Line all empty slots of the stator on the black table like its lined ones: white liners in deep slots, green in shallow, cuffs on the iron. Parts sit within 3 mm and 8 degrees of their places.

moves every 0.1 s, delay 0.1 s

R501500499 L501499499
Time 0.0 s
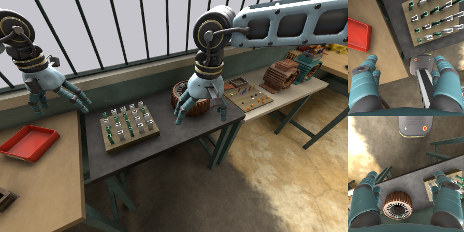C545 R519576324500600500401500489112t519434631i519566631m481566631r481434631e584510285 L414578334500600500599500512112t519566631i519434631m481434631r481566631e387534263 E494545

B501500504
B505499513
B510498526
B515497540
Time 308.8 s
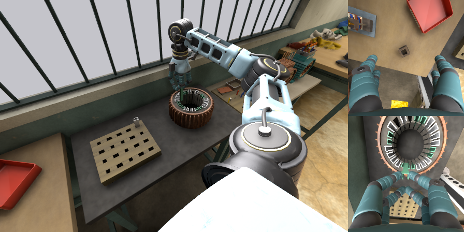C546 R509596388500600498569498427009t518486631i519512630m481504630r481493630e565557339 L365578249500600500566500575112t519566631i519434631m481434631r481566631e393533178 E451546

R552501537500495498500
R539503527501496498500
R527506519501497498500
R515508510
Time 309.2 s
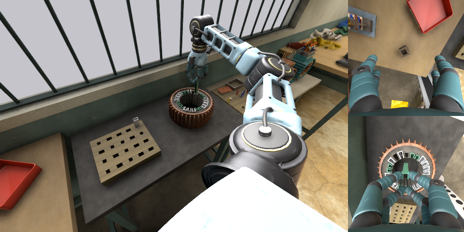C546 R527597401501600497573497432009t518486631i519512630m481504630r481493630e565557338 L365578249500600500566500575112t519566631i519434631m481434631r481566631e393533178 E451546

R507508504
hold
R500502499
hold
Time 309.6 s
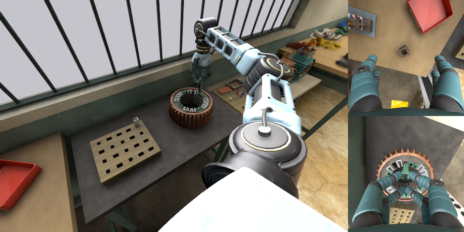C546 R531599404502600498574497433009t518486631i519512630m481504630r481493630e565557338 L365578249500600500566500575112t519566631i519434631m481434631r481566631e393533178 E451546

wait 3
R500499498
hold
R500499498
hold
hold
R501502497501500502500
R502504497503500504500
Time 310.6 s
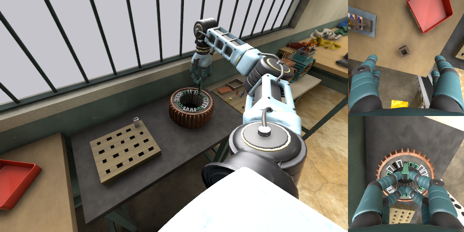C546 R531599404502600498574497433009t518486631i519512630m481504630r481493630e565557338 L365578249500600500566500575112t519566631i519434631m481434631r481566631e393533178 E451546

R503505497
R502505497
R501505498
R500505499
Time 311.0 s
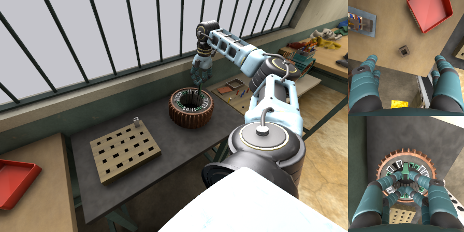C546 R531601404499600500574501433009t518486631i519512630m481504630r481493630e569556337 L365578249500600500566500575112t519566631i519434631m481434631r481566631e393533178 E451546

R500505499
R500505498
hold
hold
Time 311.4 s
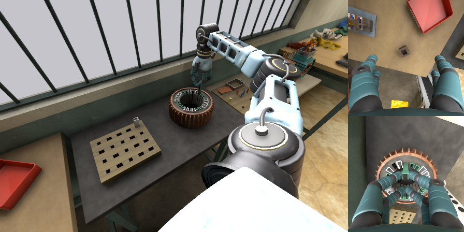C546 R531603404499600500574501433009t518486631i519512630m481504630r481493630e569557336 L365578249500600500566500575112t519566631i519434631m481434631r481566631e393533178 E451546

hold
R500503500
R500505499
R501506499
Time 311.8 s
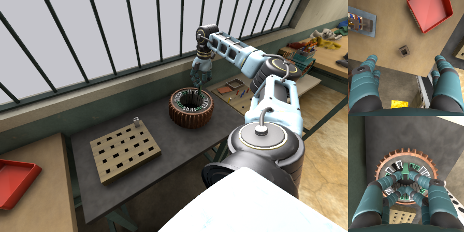C546 R531604404499600501574501433009t518486631i519512630m481504630r481493630e569557336 L365578249500600500566500575112t519566631i519434631m481434631r481566631e393533178 E451546

R501506499
R501505499
hold
hold
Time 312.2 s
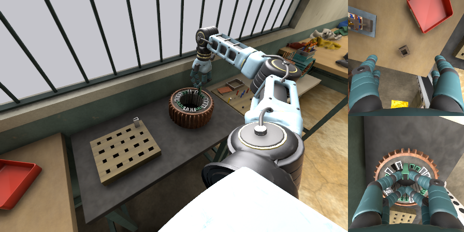C546 R531606404499600501574501433009t518486631i519512630m481504630r481493630e569557336 L365578249500600500566500575112t519566631i519434631m481434631r481566631e393533178 E451546

hold
hold
R500506499
R500513499
R500523499
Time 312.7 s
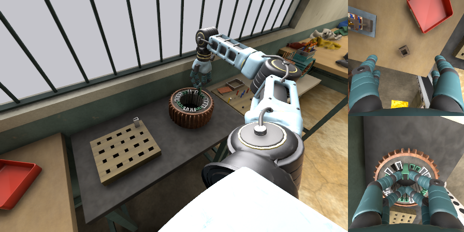C546 R531606404499600501574501433009t518486631i519512630m481504630r481493630e569557336 L365578249500600500566500575112t519566631i519434631m481434631r481566631e393533178 E451546

R501530499
R501530499
R501525499
R500516499
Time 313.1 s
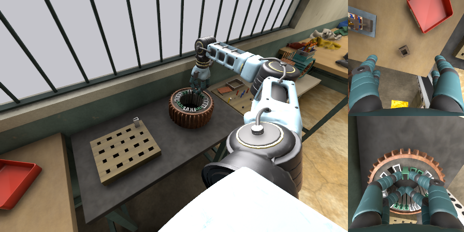C546 R531615404499600501574501433009t518486631i519511630m481504630r481493630e569558336 L365578249500600500566500575112t519566631i519434631m481434631r481566631e393533178 E451546

hold
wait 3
Rt500504499i500493497m500493497r500507497
Rt499500500i500501500m500501500r500500501
Rt500498500i500502500m500502500r500498500
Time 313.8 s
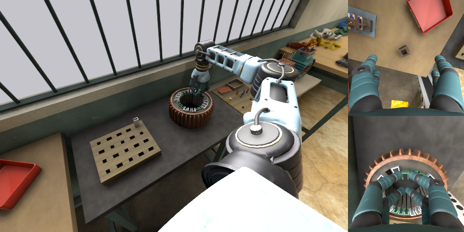C546 R531618404499600501574501433010t518486631i519512630m481505631r481493630e569559336 L365578249500600500566500575112t519566631i519434631m481434631r481566631e393533178 E451546

Rt500496500i500504500m500504500r500496500
Rt501493500i500507500m500512500r500490500
Ri500507500m500512500r500490500
Rt500499500i500503500m500510500
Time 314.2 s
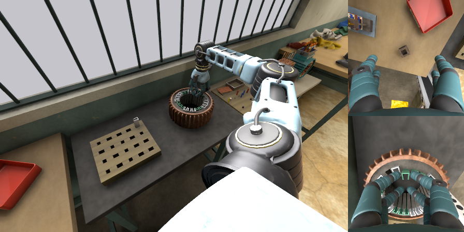C546 R531618404499600500574501433021t518480631i519517631m481512631r481486631e569559336 L365578249500600500566500575112t519566631i519434631m481434631r481566631e393533178 E451546

Rr500496500
R500494499
R500486499
R498481502501499501500
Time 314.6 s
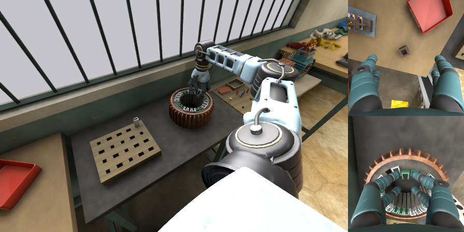C546 R531617404499600500574501433023t518481631i519519631m481519631r481481631e569559336 L365578249500600500566500575112t519566631i519434631m481434631r481566631e393533178 E451546

R495484506503499503500
R494491509504499504500
R493497510505500505500
R495504507
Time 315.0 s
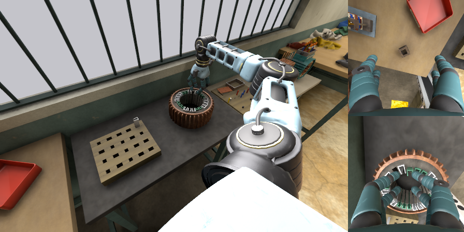C546 R530613406496600503574505433022t518481631i519519631m481520631r481481631e569558337 L365578249500600500566500575112t519566631i519434631m481434631r481566631e393533178 E451546

R497510503
R499514500
R500515499
R500513499i500501501
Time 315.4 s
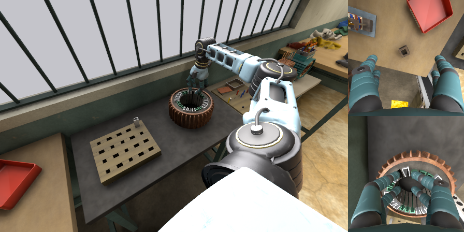C546 R529616408493600506574509433021t518481631i519518630m481520631r481481631e568559337 L365578249500600500566500575112t519566631i519434631m481434631r481566631e393533178 E451546

hold
Ri500502502
R500502499i500502501
Ri500502501
Ri500503501
